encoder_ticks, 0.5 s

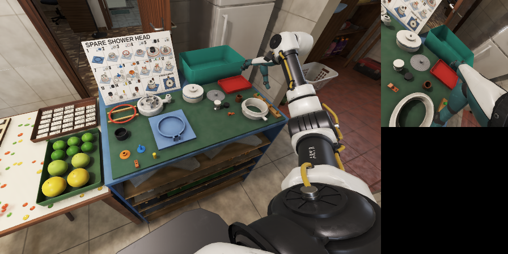R joints 42 58 69 59 -81 -18, 505 -632 154, 0 1 -100, 100 1 0, 96, tips 15 -37 106, 21 130 107, 4 130 108, -13 130 104, -30 123 86. Torso joints 322. Base. Camera 87 -54 578, 56 -32 -77, -48 -87 2
2522,2709,2837,2723,1128,1842,96,15,-37,106,21,130,107,4,130,108,-13,130,104,-30,123,86,322,0,0,2048

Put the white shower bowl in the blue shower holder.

2538,2705,2799,2723,1132,1815,96,15,-37,106,21,130,107,4,130,108,-13,130,104,-31,125,83,322,9,73,1972
